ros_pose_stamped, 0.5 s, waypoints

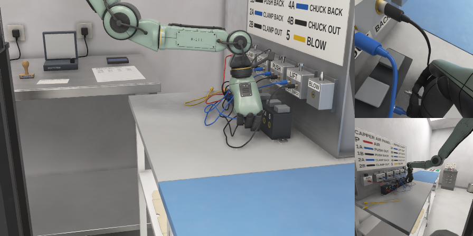R 667 -122 30, 17 46 -87, -9 -87 -48, 0, tips 21 43 129, 25 67 131, 8 55 74, -14 53 66. Base. Camera 219 -1326 477, 17 93 -32, 98 -18 -1
pose: {position: {x: 0.6672, y: -0.1218, z: 0.0295}, orientation: {x: -0.965, y: 0.063, z: -0.073, w: 0.243}}
gripper: {position: 0.0000}
thumb: {thumb_x: 0.0214, thumb_y: 0.0426, thumb_z: 0.1288}
index: {index_x: 0.0246, index_y: 0.0668, index_z: 0.1308}
middle: {middle_x: 0.0083, middle_y: 0.0548, middle_z: 0.0742}
ring: {ring_x: -0.0141, ring_y: 0.0526, ring_z: 0.0659}
base: {forward: 0.0000, left: 0.0000, turn_left: 0.000}

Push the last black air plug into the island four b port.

pose: {position: {x: 0.6799, y: -0.1208, z: 0.0333}, orientation: {x: -0.964, y: 0.074, z: -0.066, w: 0.245}}
gripper: {position: 0.0003}
thumb: {thumb_x: 0.0237, thumb_y: 0.0541, thumb_z: 0.1233}
index: {index_x: 0.0271, index_y: 0.0557, index_z: 0.1245}
middle: {middle_x: 0.0083, middle_y: 0.0537, middle_z: 0.0753}
ring: {ring_x: -0.0136, ring_y: 0.0523, ring_z: 0.0670}
